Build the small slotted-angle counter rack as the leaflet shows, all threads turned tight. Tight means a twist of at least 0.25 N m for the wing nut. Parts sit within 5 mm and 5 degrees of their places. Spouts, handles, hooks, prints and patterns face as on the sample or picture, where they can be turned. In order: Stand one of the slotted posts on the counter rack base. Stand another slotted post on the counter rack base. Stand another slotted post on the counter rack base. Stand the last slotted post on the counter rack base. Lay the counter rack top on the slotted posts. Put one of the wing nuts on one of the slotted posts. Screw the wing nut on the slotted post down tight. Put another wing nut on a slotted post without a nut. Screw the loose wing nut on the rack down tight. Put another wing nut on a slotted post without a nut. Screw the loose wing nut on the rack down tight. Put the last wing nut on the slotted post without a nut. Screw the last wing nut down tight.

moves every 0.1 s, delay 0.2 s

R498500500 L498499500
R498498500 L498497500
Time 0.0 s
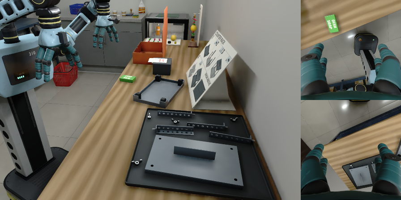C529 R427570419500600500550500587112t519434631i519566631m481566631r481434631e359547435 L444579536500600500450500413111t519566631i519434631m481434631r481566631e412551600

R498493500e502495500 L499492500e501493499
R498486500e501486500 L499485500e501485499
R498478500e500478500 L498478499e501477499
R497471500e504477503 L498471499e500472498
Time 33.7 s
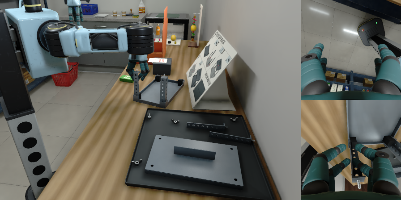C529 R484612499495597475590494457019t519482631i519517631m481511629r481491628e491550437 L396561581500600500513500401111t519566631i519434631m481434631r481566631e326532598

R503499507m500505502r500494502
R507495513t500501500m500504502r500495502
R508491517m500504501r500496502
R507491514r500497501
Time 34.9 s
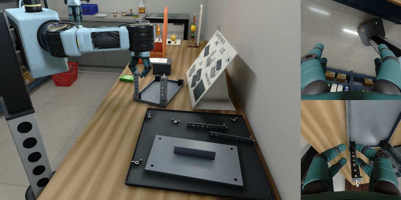C529 R487610505495597475590494457019t519482631i519517631m481518631r481482631e491550442 L396561581500600500513500401111t519566631i519434631m481434631r481566631e326532598

R499434499t500507498i500488496m500489496r500512496e493461502
R499452499t500497502i500504502m500504502r500496502e493467502
Rm500504502e496482502
R499492499
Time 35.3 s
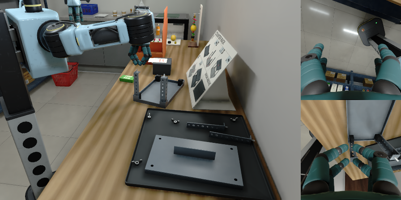C529 R487592505495597476590494458006t519488629i519510629m481511629r481489629e490540442 L396561581500600500513500401111t519566631i519434631m481434631r481566631e326532598

hold
hold
hold
Ri500501500 B501501505
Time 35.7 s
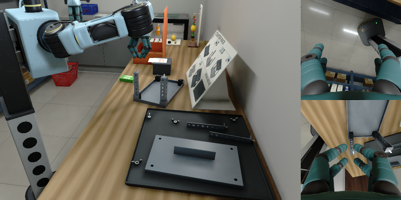C529 R487586505495597475590494458013t519485631i519514631m481515631r481486630e489536442 L396561581500600500513500401111t519566631i519434631m481434631r481566631e326532598

B503503518
B507505536
B510507551
B511508559
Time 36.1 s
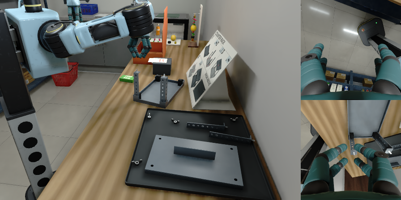C529 R487586508496597475591494459014t519485631i519515631m481515631r481485631e490536445 L394561581500600500515500401111t519566631i519434631m481434631r481566631e324532597

B511508559
B509507551
B507505537
B503502518
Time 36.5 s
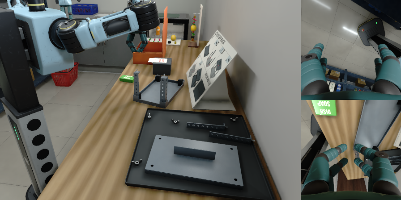C529 R482586532500597475597494475015t519485631i519515631m481515631r481485631e496536470 L379561590500600500531500405111t519566631i519434631m481434631r481566631e307532593

hold
hold
hold
hold
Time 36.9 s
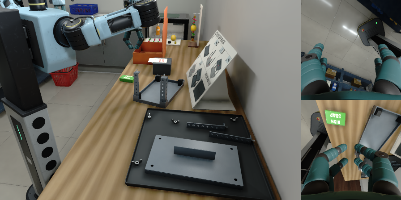C529 R478586541502597475598493482015t519485631i519515631m481515631r481485631e497536480 L371561591500600500538500407111t519566631i519434631m481434631r481566631e300532590

hold
R510501491501512497500
R522503481502526493500
R538505469503543490500
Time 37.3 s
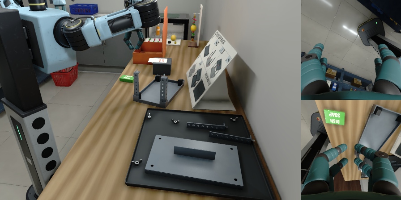C529 R479586540501597475598494481015t519485631i519515631m481515631r481485631e497536480 L372561591500600500538500407111t519566631i519434631m481434631r481566631e300532590

R547507461504554488500
R552508457504560486500
R553508456504562486500
R553508456503563486500e498509454
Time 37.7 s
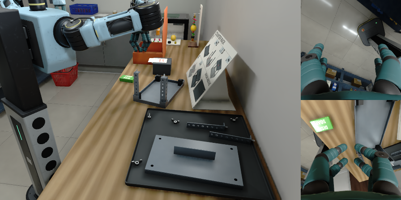C529 R489587533501597477581486443015t519485631i519515631m481515631r481485631e499538469 L372561591500600500538500407111t519566631i519434631m481434631r481566631e300532590

R553509456503564487500
R552510454503564488500
R550511453504564488500
R548512450503564489500
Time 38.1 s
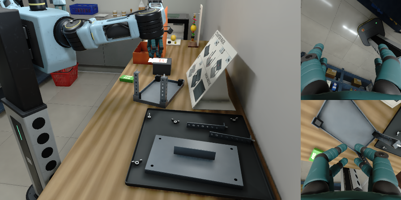C529 R505590520501598481528482406015t519485631i519515631m481515631r481485631e499541452 L372561591500600500538500407111t519566631i519434631m481434631r481566631e300532590

R546513448503564490500
R543515446503565490500
R540516445503565491500
R536518443503565491500
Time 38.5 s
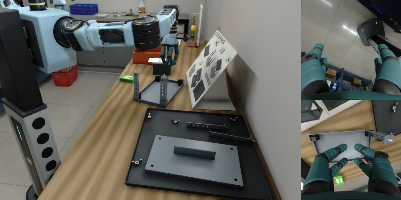C529 R525595502500599486446488417015t519485631i519515631m481515631r481485631e496547439 L372561591500600500538500407111t519566631i519434631m481434631r481566631e300532590

R533519442503564492500
R530521440503565493500
R527522439503565494500
R525522439503565495500e483512479
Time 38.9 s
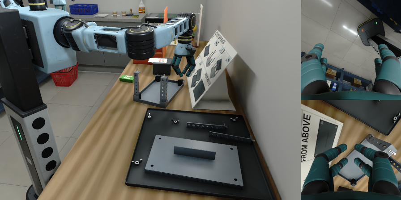C529 R538601484500600490402498478015t519485631i519515631m481515631r481485631e491552429 L372561591500600500538500407111t519566631i519434631m481434631r481566631e300532590

R522523439503564495500e485513482
R521523438503564496500e487512486
R520523438502565496500e489509488
R520524438502565497500e493506493
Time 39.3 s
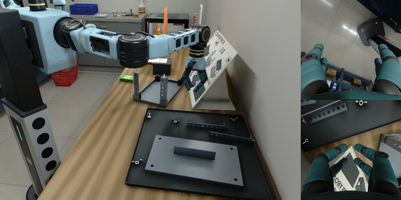C529 R547609463500600494415503552015t519485631i519515631m481515631r481485631e486556421 L372561591500600500538500407111t519566631i519434631m481434631r481566631e300532590

R519524440502564498500
R517520446503556498500
R514516456502546499500
R509509472501529499500
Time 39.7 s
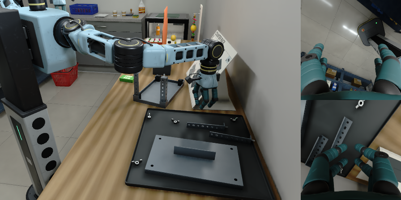C529 R554616445499600497466502594015t519485631i519515631m481515631r481485631e483558418 L372561591500600500538500407111t519566631i519434631m481434631r481566631e300532590

hold
hold
R499499500
hold
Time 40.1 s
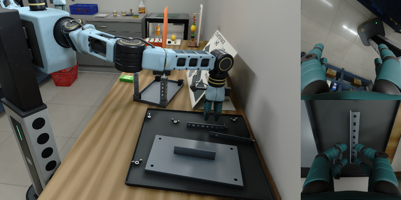C529 R558622431499600500516500599015t519485631i519515631m481515631r481485631e484558419 L372561591500600500538500407111t519566631i519434631m481434631r481566631e300532590

hold
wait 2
R498498501
hold
hold
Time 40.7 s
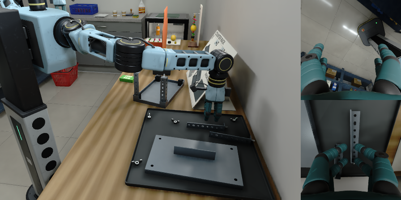C529 R559622431500600500516500599015t519485631i519515631m481515631r481485631e483558419 L372561591500600500538500407111t519566631i519434631m481434631r481566631e300532590

hold
R498512499
R497524499500501499500
R497529499
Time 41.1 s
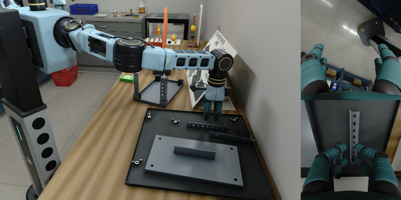C529 R558622431500600500516500599015t519485631i519515631m481515631r481485631e483558419 L372561591500600500538500407111t519566631i519434631m481434631r481566631e300532590

R498526499
R499520499
R499514499
R498508500
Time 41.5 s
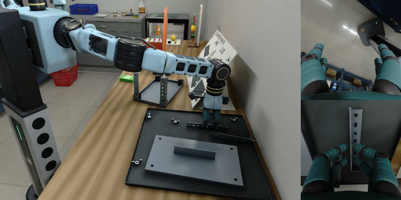C529 R558631431500600500517500599015t519485631i519515631m481515631r481485631e484558419 L372561591500600500538500407111t519566631i519434631m481434631r481566631e300532590

hold
hold
hold
hold
